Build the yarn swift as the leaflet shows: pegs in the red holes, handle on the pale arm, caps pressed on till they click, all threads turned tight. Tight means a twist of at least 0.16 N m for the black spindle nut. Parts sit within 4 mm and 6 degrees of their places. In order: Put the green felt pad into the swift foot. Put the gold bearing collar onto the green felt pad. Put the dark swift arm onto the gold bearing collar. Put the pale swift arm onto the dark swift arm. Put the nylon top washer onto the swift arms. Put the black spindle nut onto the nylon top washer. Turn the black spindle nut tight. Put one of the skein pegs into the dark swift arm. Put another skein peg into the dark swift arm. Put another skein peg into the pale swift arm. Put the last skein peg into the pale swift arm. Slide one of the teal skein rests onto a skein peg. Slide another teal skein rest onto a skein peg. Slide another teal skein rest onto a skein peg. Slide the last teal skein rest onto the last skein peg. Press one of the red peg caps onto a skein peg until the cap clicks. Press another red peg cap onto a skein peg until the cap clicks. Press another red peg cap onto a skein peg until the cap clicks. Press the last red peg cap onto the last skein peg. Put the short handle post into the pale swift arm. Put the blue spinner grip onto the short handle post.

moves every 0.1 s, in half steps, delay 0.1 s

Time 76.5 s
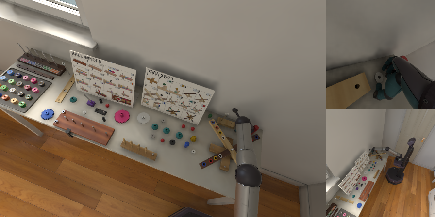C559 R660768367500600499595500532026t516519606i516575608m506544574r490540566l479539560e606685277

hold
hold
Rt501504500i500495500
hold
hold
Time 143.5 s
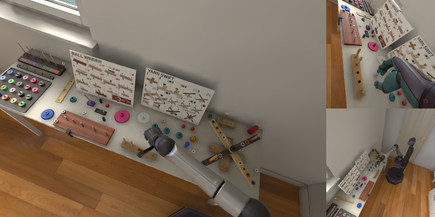C559 R501725325500600499457501590024t515528625i524566625m506566625r490541566l478539559e579650244

R386526516502512501500e404572534
R417528511502510501500
R451520504
hold
hold
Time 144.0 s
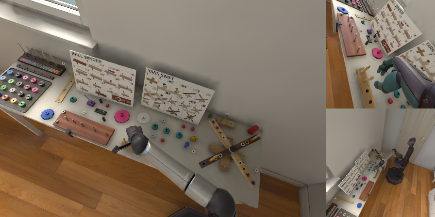C559 R480730329500600499464501593024t515528625i524566625m506566625r490541566l478539559e562663251

hold
hold
R501514498
R501530498
R501548498
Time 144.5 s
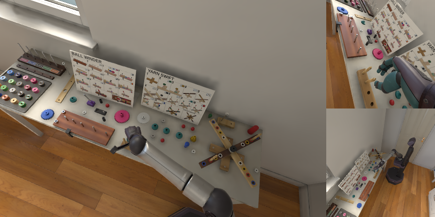C559 R479731329500600500464500593024t515528625i524566625m506566625r490541566l478539559e561664251

R501556498
R502552497
R502542497
R502526497
R501512498
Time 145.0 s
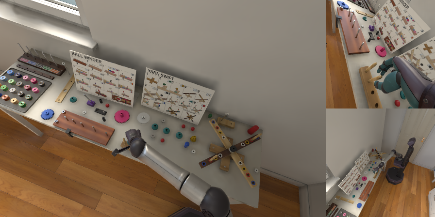C559 R479741329500600500464500593024t515528625i524566625m506566625r490541566l478539559e560666252

R501506498
R501504498
R501508498
R501510498
hold
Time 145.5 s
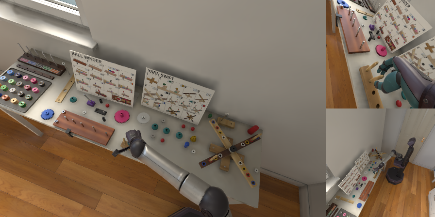C559 R479743329500600500464500593024t515528625i524566625m506566625r490541566l478539559e559666252

R502504497
hold
Rt500506500i500495500m500495500
R501498498
Rt500506500i500495500m500495500
